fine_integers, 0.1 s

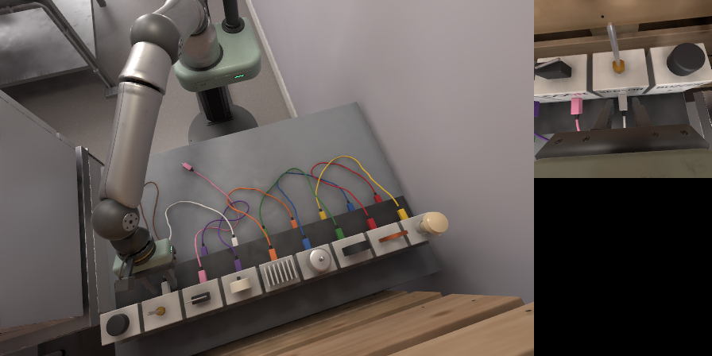R 804 -223 130, 52 0 -85, 0 -100 0, 32. Camera 873 6 804, -35 10 -93, 29 96 0
80357,-22253,13001,-30200,-30,-8551,3245

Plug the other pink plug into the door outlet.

78949,-22220,14901,-30223,102,-8557,3245
